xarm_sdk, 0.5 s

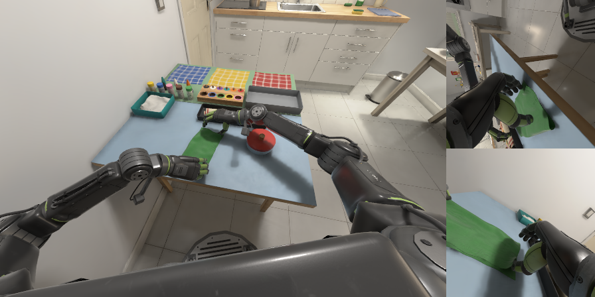R 584 -30 31, 15 49 -86, 42 75 50, 58, tips 16 14 124, 21 88 125, 4 86 126, -13 86 122, -28 87 110. L 397 64 30, 67 -12 -73, 39 90 21, 65, tips 16 -6 124, 21 -86 125, 4 -86 125, -13 -84 122, -29 -85 110. Base. Camera 95 -10 518, 60 -9 -79, -14 -99 0
right.set_servo_cartesian([584.2, -30.5, 30.7, 149.7, -5.2, 153.6])
right.set_gripper_position(514)
right.move_thumb(15.8, 13.9, 124.0)
right.move_index(20.7, 88.0, 125.4)
right.move_middle(3.9, 85.8, 125.5)
right.move_ring(-12.7, 86.3, 122.2)
right.move_little(-28.4, 87.2, 109.7)
left.set_servo_cartesian([397.2, 63.9, 29.9, 163.8, 40.5, 145.8])
left.set_gripper_position(574)
left.move_thumb(16.0, -6.1, 124.4)
left.move_index(21.0, -86.2, 125.2)
left.move_middle(4.2, -85.5, 125.3)
left.move_ring(-12.7, -84.1, 121.9)
left.move_little(-29.2, -84.9, 110.2)
base.move(0.0, 0.0, 0.0)

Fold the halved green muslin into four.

right.set_servo_cartesian([583.6, -31.8, 25.4, 150.0, -5.2, 153.7])
right.set_gripper_position(686)
right.move_thumb(14.2, -5.3, 123.4)
right.move_index(20.8, 87.7, 125.1)
right.move_middle(4.3, 88.0, 124.9)
right.move_ring(-12.9, 88.3, 121.4)
right.move_little(-27.3, 90.1, 109.3)
left.set_servo_cartesian([397.8, 63.3, 29.9, 163.8, 40.4, 145.8])
left.set_gripper_position(555)
left.move_thumb(14.7, -8.1, 123.7)
left.move_index(21.1, -85.2, 125.2)
left.move_middle(4.3, -86.4, 124.8)
left.move_ring(-12.0, -85.4, 121.2)
left.move_little(-27.4, -88.1, 109.3)
base.move(0.1, -0.1, 0.0)
